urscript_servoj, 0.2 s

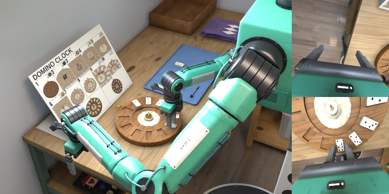R joints 26 13 -63 100 29 -99 66, 414 7 59, 0 0 -100, -1 -100 0, 31. L joints 26 42 -28 89 48 -95 20, 575 402 121, 0 0 -100, 0 -100 0, 110. Torso joints 775. Base. Camera -80 1058 1155, 39 -66 -64, -87 -49 -2
servoj([0.4461, 0.2325, -1.1012, 1.7517, 0.5092, -1.7342, 1.1454]) # right
rq_move(183) # right
servoj([0.4530, 0.7347, -0.4859, 1.5542, 0.8345, -1.6642, 0.3435]) # left
rq_move(0) # left
set_torso([0.775])
set_base([0.000, 0.000, 0.0000])

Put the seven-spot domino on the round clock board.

servoj([0.4653, 0.2524, -1.0662, 1.8272, 0.5440, -1.8089, 1.1509]) # right
set_base([0.000, 0.000, 0.0001])
